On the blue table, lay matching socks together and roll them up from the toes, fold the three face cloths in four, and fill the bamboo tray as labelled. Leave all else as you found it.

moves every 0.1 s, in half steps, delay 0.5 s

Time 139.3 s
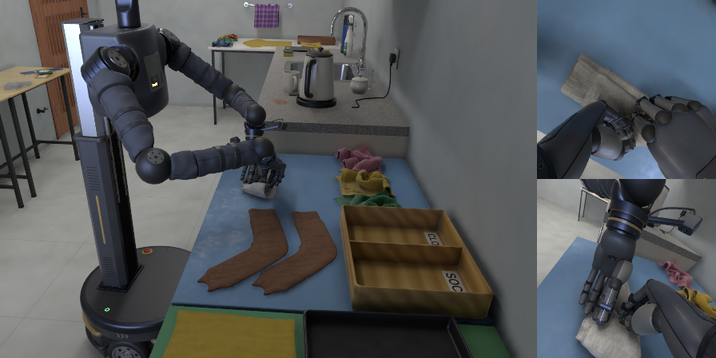C527 R504665578487597522547487587000t514542624i521553626m504553625r487551622l472552610e432621508 L493664578475552418474415454006t515463625i521443625m505442625r487442621l472440609e473621681

Lm500501500
hold
Rt500499501
R503496501t500500501 Li500499500m500499500
R505488502501500502500
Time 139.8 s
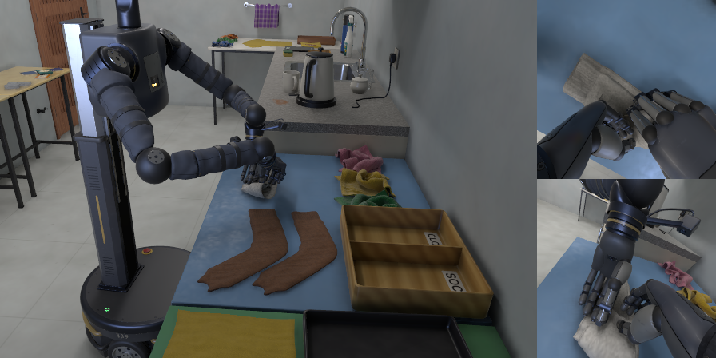C527 R504665578487597522547487587016t515531624i521562625m504562625r487562622l473563610e432621508 L493664578475552418474415454006t515463625i520443626m504442626r487442621l472440609e473621681

R510480502t500491500i500508500m500508500r500508500l500508500 Lm500499500
R511472499502502499500t500489500i500511500m500511500r500511500l500509500
R507464496503504496500t500492500m500509500l500509500
R501460488504504491500t500498500 L500500500
R494460480506506486500i500501500
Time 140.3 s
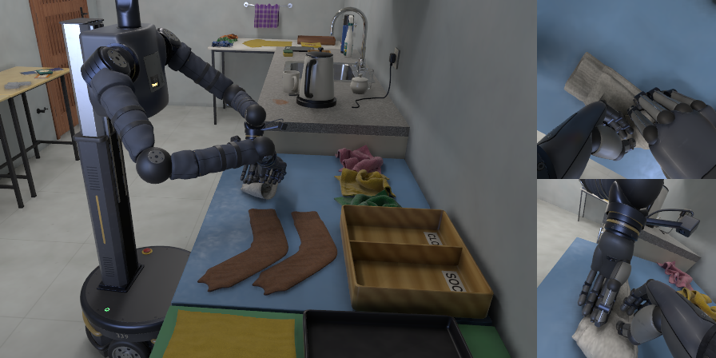C527 R505664578486597522547487587017t515530625i521562625m504562625r487562622l473564610e433620508 L493664578475552418474415454006t515463625i521443625m504443625r487442621l472440609e473621681

R494466474506506486500
R490476471506506486500t500495500i500505500m500506500r500505500l500506500
R488486472506506486500t500492500i500508500m500508500r500508500l500509500e457492468
R481494472508506485500 Lm500499500
R471496470508506485500
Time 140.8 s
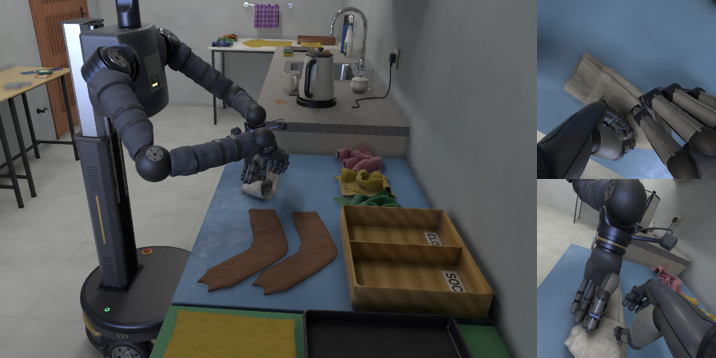C527 R506653575495596526549480585036t515521625i521572626m504572625r487573622l473574610e431618504 L493664578475552418474415454006t515463625i521443625m504443625r487442621l472440609e473621681

R468498472506506486500
R472498476506506490500
R481500485505504493500
hold
R497500499
